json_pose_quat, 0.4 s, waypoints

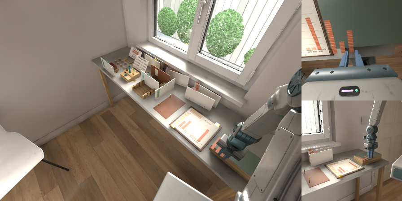R 409 21 835, 0 1 -100, -27 -96 0, 19. Base. Camera -10 192 1540, 57 36 -74, 53 -85 0
{"arm": {"position": [0.409, 0.021, 0.835], "rotation": [0.002, -0.991, 0.137, 0.003], "gripper": 0.019}, "base": [0.000, 0.000, 0.000]}

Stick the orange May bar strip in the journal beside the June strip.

{"arm": {"position": [0.409, 0.022, 0.818]}}
